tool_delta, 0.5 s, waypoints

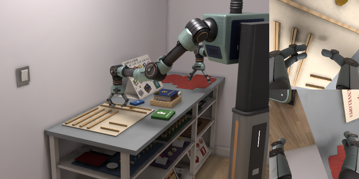R 478 622 2507, 3 100 2, -74 1 67, 126, tips 0 -86 139, 12 85 140, -12 85 140. L -107 685 2089, 0 100 0, 98 0 -20, 35, tips 0 27 130, 12 -26 131, -12 -25 131. Base. Camera 741, 0 26 96, 100 0 0

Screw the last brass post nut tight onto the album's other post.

R497499501500500500500t500500500i500500500m500500500 L502502498500500500501t500500500i500500500m500500500 B492467416
